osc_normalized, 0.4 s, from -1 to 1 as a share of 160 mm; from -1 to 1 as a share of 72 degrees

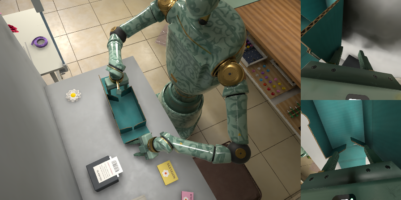R 468 -78 79, 2 0 -100, 99 -11 2, 78. L 537 235 48, 53 -39 -75, 12 91 -39, 48. Base. Camera 688 478 1117, -30 -36 -88, -85 51 8

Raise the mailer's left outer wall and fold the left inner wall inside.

[0.000, 0.000, 0.000, 0.000, 0.000, 0.000, -0.43, -0.030, -0.282, 0.110, -0.085, 0.014, -0.006, 0.12, 0.000, 0.000, 0.000]
